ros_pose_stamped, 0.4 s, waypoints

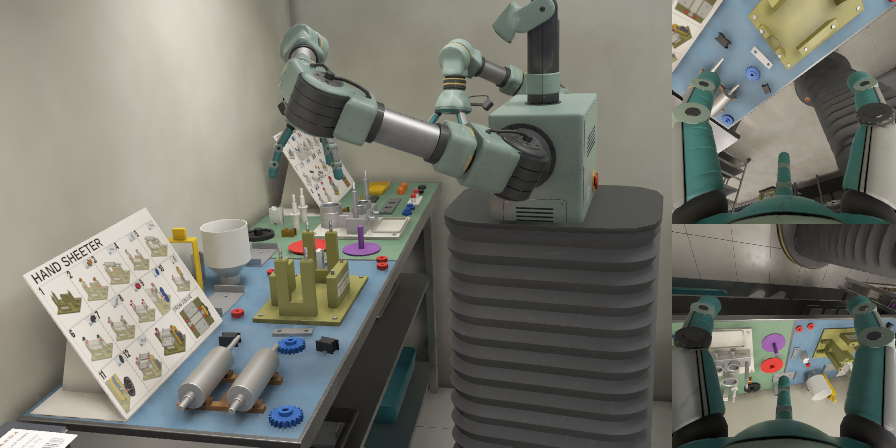R 320 -400 273, 2 25 -97, 26 93 25, 142, tips 0 -82 147, 71 41 147, -71 41 147. L 451 172 344, 0 0 -100, 0 -100 0, 142, tips 0 82 147, 71 -41 147, -71 -41 147. Base. Camera -206 1551 669, 39 -88 -28, -92 -39 -7
right_pose: {position: {x: 0.3202, y: -0.3998, z: 0.2726}, orientation: {x: -0.133, y: -0.983, z: -0.127, w: 0.005}}
right_gripper: {position: 0.1421}
right_thumb: {thumb_x: 0.0000, thumb_y: -0.0818, thumb_z: 0.1467}
right_index: {index_x: 0.0707, index_y: 0.0408, index_z: 0.1467}
right_middle: {middle_x: -0.0707, middle_y: 0.0408, middle_z: 0.1467}
left_pose: {position: {x: 0.4512, y: 0.1718, z: 0.3444}, orientation: {x: -1.000, y: 0.000, z: 0.001, w: 0.001}}
left_gripper: {position: 0.1421}
left_thumb: {thumb_x: 0.0000, thumb_y: 0.0820, thumb_z: 0.1466}
left_index: {index_x: 0.0711, index_y: -0.0411, index_z: 0.1465}
left_middle: {middle_x: -0.0711, middle_y: -0.0410, middle_z: 0.1465}
base: {forward: 0.0000, left: 0.0000, turn_left: 0.000}

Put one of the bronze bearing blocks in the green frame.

right_pose: {position: {x: 0.3413, y: -0.3662, z: 0.2841}, orientation: {x: -0.032, y: -0.998, z: -0.053, w: 0.005}}
left_pose: {position: {x: 0.4514, y: 0.1720, z: 0.3446}, orientation: {x: -1.000, y: 0.000, z: 0.001, w: 0.001}}
